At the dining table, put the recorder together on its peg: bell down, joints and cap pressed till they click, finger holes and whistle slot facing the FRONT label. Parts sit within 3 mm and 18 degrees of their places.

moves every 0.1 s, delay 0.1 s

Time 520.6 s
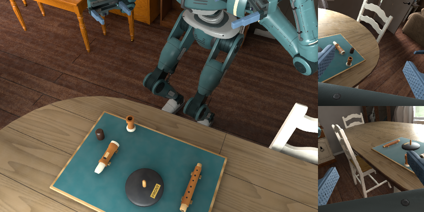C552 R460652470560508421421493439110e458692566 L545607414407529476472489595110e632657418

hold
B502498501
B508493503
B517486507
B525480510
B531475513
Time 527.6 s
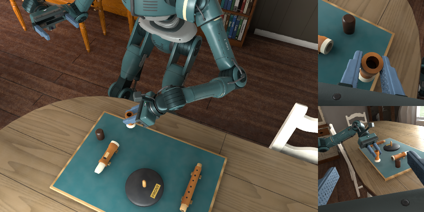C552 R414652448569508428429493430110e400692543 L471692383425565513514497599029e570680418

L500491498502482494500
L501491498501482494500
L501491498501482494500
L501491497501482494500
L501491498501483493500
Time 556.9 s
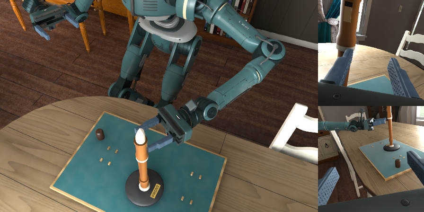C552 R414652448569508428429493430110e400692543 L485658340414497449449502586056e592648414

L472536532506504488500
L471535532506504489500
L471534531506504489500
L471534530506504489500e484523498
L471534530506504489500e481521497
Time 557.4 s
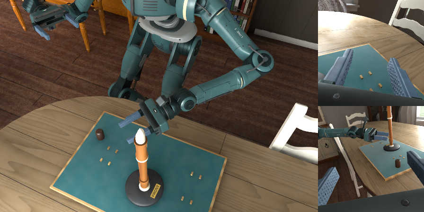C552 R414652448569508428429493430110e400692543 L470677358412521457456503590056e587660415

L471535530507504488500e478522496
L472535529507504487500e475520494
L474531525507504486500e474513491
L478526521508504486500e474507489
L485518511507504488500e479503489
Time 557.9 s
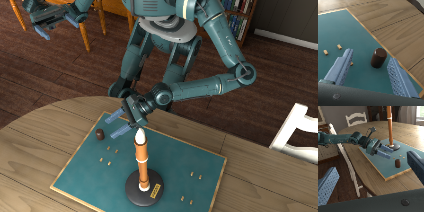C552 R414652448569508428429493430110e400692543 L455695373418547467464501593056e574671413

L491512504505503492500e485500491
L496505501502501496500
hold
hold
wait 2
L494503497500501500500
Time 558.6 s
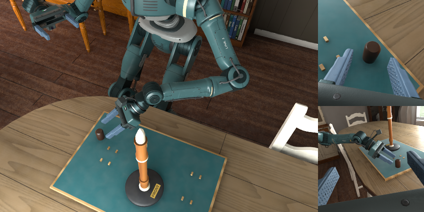C552 R414652448569508428429493430110e400692543 L452699375422557473467500594056e568671409

L487507495
L483511495
L484512495500500501486
L487509495
L491506497500500500500
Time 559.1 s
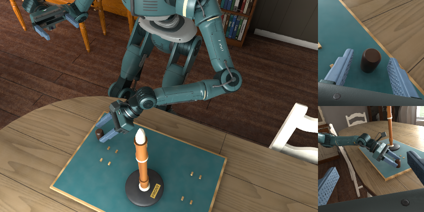C552 R414652448569508428429493430110e400692543 L445703373422556474468499595051e561674409

L496503499
hold
hold
L500500500500500500460
L500500500500500500460
L500500500500500500460
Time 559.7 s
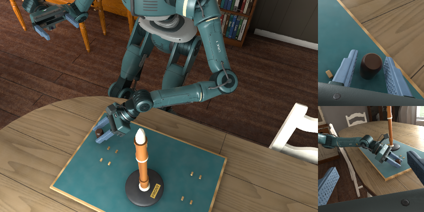C552 R414652448569508428429493430110e400692543 L443705372422556474468499595041e558675408

hold
hold
hold
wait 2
L500489499
L501478499500499500500
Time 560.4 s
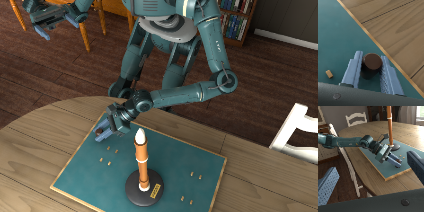C552 R414652448569508428429493430110e400692543 L443705373422557474468499595027e558675408

L503469495500495500500
L507464491500491500500
L512459486500489500500
L515456482500489500500
L517456479500490500500
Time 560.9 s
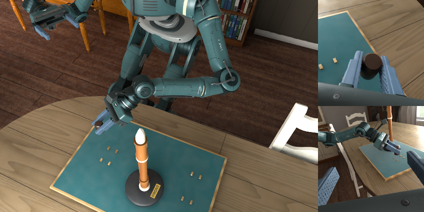C552 R414652448569508428429493430110e400692543 L447685368426556463455499589027e559672406

L518456478500491500500
L519457478500492500500e504478489
L520457477500492500500
L520458477500492500500
L521458477500493500500
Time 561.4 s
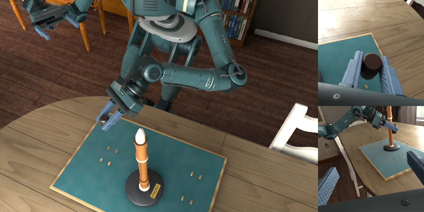C552 R414652448569508428429493430110e400692543 L457662355433557452441499581027e561662400

L522458476500493500500
L521460476500492500500
L521460476500492500500
L522460475500492500500
L524460474500491500500
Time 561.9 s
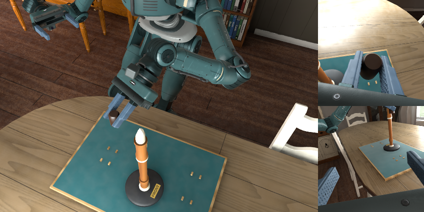C552 R414652448569508428429493430110e400692543 L468639342441557443431499572027e560651396

L524460474500491500500
L524461474500490500500
L524465474500488500500
L524474475499486500500
L521484479499485500500
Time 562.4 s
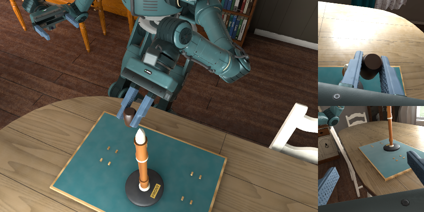C552 R414652448569508428429493430110e400692543 L481619327453557433418499557027e556640392

L512499488500489500500
L504510496500495500500
L500510499
hold
hold
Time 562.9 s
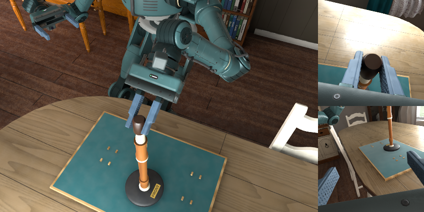C552 R414652448569508428429493430110e400692543 L486620323462557427411499546027e555638392

hold
L500502500
L500505501
L500508501
L500509500
L500511499
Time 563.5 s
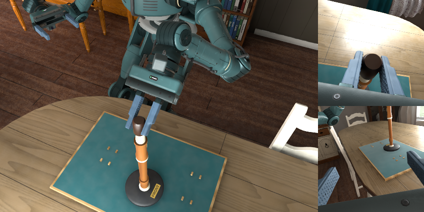C552 R414652448569508428429493430110e400692543 L486622323462557427411499546027e556639392

L500513500500500499500
L500515500
L500514500
L500514500
L500514500
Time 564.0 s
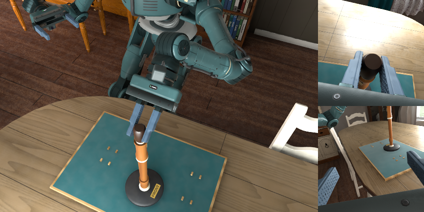C552 R414652448569508428429493430110e400692543 L486629323462557427411500546027e559642393

L500514500502500499500
L501518500
L500518499
L500518499504500498500
hold
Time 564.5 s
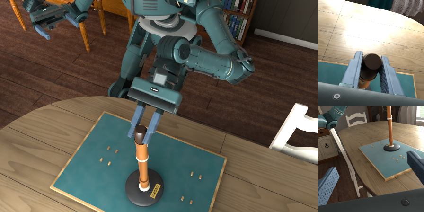C552 R414652449569507428429493430110e400691543 L486631324462556426411500546027e560644394

L499518497
L499517497
L498509497503500498500
L498501498502501499500
L498497499501506499500
L498495500500512500500
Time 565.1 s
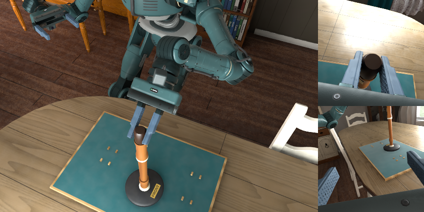C552 R414652448569508428429493430110e400692543 L486631323461557427411499546027e560644394

L499495501500516500500
L499498501500517500500
L499500501500517500500
L498500502500517500500
L498499502500517500500
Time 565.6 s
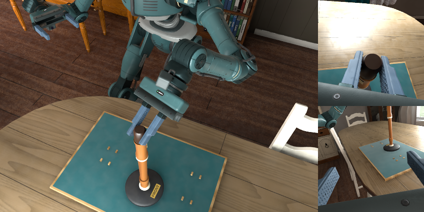C552 R414652448569508428429493430110e400692543 L485630323443557441428500569027e563643395

L498500502500517500500
L499500502500517500500
L499500502500517500500
L499500502500517500500
L499500502500517500500
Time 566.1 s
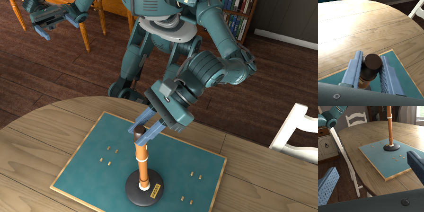C552 R414652448569508428429493430110e400692543 L484630324427557462454500589027e561642394

L499500502500517500500
L500499502500517500500
L499500503500516500500
L499500502500513500500
L500500501500507500500
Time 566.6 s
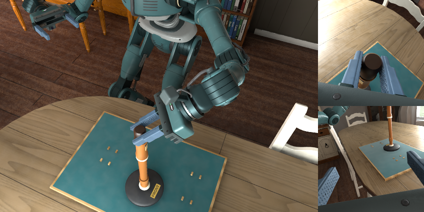C552 R414652448569508428429493430110e400692543 L484629325419557487484500599027e554638391

hold
hold
L500500500500500500500
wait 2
L500502500
L500505499500500500523
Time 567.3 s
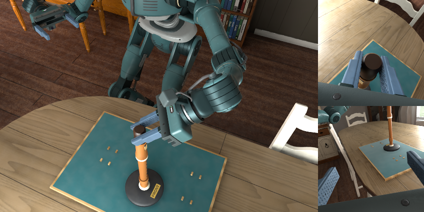C552 R414652448569508428429493430110e400692543 L483629326418557492490500600027e552636391

hold
hold
hold
hold
hold
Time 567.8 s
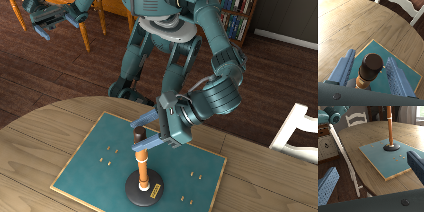C552 R414652448569508428429493430110e400692543 L483631326418557492490500600050e552637391

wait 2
L509494501500500500506
L519487502500499500530
L530484500500497500500
L536487497500494500500
L543492491500492500500
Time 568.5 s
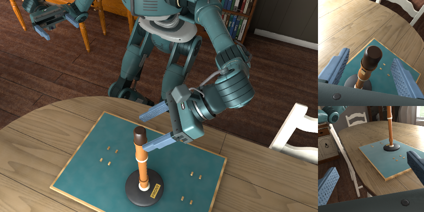C552 R414652448569508428429493430110e400692543 L491626326418557490488500599072e556635392

L548496487500491500500
L540498487500491500500
L529499490500492500500
L515500494500495500500
hold
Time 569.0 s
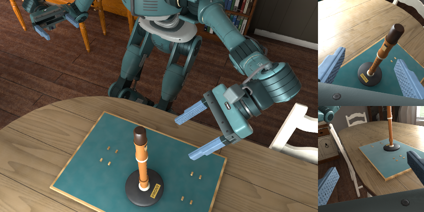C552 R414652448569508428429493430110e400692543 L512624319421557478473500596080e566633395

hold
hold
hold
hold
hold
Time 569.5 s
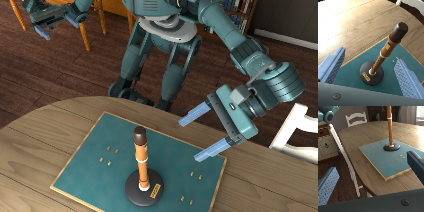C552 R414652448569508428429493430110e400692543 L513624319421557477471500596080e566633395

L500500500
hold
hold
hold
hold
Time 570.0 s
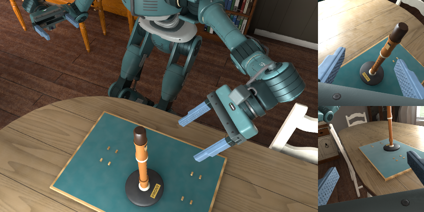C552 R414652448569508428429493430110e400692543 L513624319421557477471500596080e566633395

done
